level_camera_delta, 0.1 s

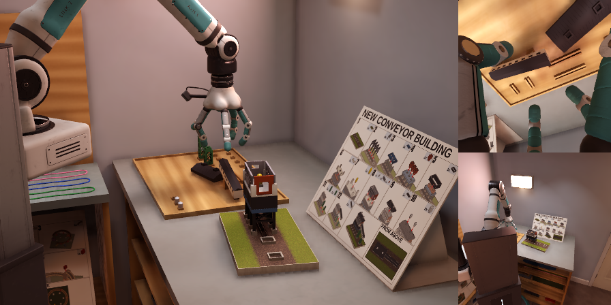R -27 518 1751, -1 100 0, 90 1 43, 88, tips 0 -52 146, 112 -36 130, 31 42 147, -31 42 146, -112 -37 129. Base. Camera 661, -1 30 95, 100 2 0

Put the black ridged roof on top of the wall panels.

R481519544500498499501t500500500i502499498m500500500r500500500l501500500 B500500500
